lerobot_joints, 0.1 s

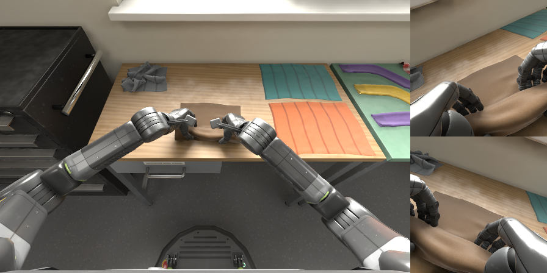R joints 28 25 -43 115 11 -76 64, 475 -62 800, 11 33 -94, 99 -13 7, 44, tips 15 17 125, 21 76 125, 4 76 125, -13 73 122, -27 72 109. L joints 42 33 -56 109 28 -62 61, 490 47 802, 3 -35 -94, -99 12 -7, 42, tips 15 -18 125, 21 -73 126, 4 -76 125, -12 -76 122, -28 -72 109. Torso joints 261. Base. Head 0 52. Camera 99 0 1339, 56 0 -83, 0 -100 0
{"right_j1.pos": 28.1, "right_j2.pos": 24.5, "right_j3.pos": -42.8, "right_j4.pos": 114.8, "right_j5.pos": 10.7, "right_j6.pos": -76.0, "right_j7.pos": 64.5, "right_grip.pos": 46, "right_thumb_x.pos": 14.8, "right_thumb_y.pos": 17.2, "right_thumb_z.pos": 124.7, "right_index_x.pos": 20.9, "right_index_y.pos": 76.1, "right_index_z.pos": 125.2, "right_middle_x.pos": 4.4, "right_middle_y.pos": 75.8, "right_middle_z.pos": 124.9, "right_ring_x.pos": -12.5, "right_ring_y.pos": 72.7, "right_ring_z.pos": 121.9, "right_little_x.pos": -27.4, "right_little_y.pos": 72.4, "right_little_z.pos": 109.3, "left_j1.pos": 42.3, "left_j2.pos": 33.3, "left_j3.pos": -56.4, "left_j4.pos": 109.0, "left_j5.pos": 27.5, "left_j6.pos": -62.2, "left_j7.pos": 61.1, "left_grip.pos": 43, "left_thumb_x.pos": 15.2, "left_thumb_y.pos": -18.4, "left_thumb_z.pos": 124.5, "left_index_x.pos": 20.9, "left_index_y.pos": -73.4, "left_index_z.pos": 125.7, "left_middle_x.pos": 4.4, "left_middle_y.pos": -76.5, "left_middle_z.pos": 125.2, "left_ring_x.pos": -12.1, "left_ring_y.pos": -75.5, "left_ring_z.pos": 121.5, "left_little_x.pos": -28.0, "left_little_y.pos": -71.8, "left_little_z.pos": 108.9, "t1.pos": 261.3, "forward.pos": 0.0, "left.pos": 0.0, "turn_left.pos": 0.0, "pan.pos": 0.0, "tilt.pos": 51.9}

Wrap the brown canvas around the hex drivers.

{"right_j1.pos": 28.1, "right_j2.pos": 24.5, "right_j3.pos": -42.8, "right_j4.pos": 114.8, "right_j5.pos": 10.7, "right_j6.pos": -76.1, "right_j7.pos": 64.5, "right_grip.pos": 43, "right_thumb_x.pos": 14.9, "right_thumb_y.pos": 18.7, "right_thumb_z.pos": 124.6, "right_index_x.pos": 20.9, "right_index_y.pos": 75.2, "right_index_z.pos": 125.1, "right_middle_x.pos": 4.4, "right_middle_y.pos": 75.6, "right_middle_z.pos": 124.8, "right_ring_x.pos": -12.4, "right_ring_y.pos": 71.0, "right_ring_z.pos": 121.6, "right_little_x.pos": -27.3, "right_little_y.pos": 73.0, "right_little_z.pos": 109.2, "left_j1.pos": 42.2, "left_j2.pos": 33.2, "left_j3.pos": -56.4, "left_j4.pos": 108.9, "left_j5.pos": 27.5, "left_j6.pos": -62.1, "left_j7.pos": 61.1, "left_grip.pos": 40, "left_thumb_x.pos": 14.8, "left_thumb_y.pos": -20.1, "left_thumb_z.pos": 124.4, "left_index_x.pos": 21.0, "left_index_y.pos": -73.0, "left_index_z.pos": 125.7, "left_middle_x.pos": 4.2, "left_middle_y.pos": -74.5, "left_middle_z.pos": 125.1, "left_ring_x.pos": -12.0, "left_ring_y.pos": -75.4, "left_ring_z.pos": 121.5, "left_little_x.pos": -27.7, "left_little_y.pos": -71.9, "left_little_z.pos": 108.9, "t1.pos": 261.1, "forward.pos": 0.0, "left.pos": 0.0, "turn_left.pos": 0.0, "pan.pos": -0.1, "tilt.pos": 51.9}
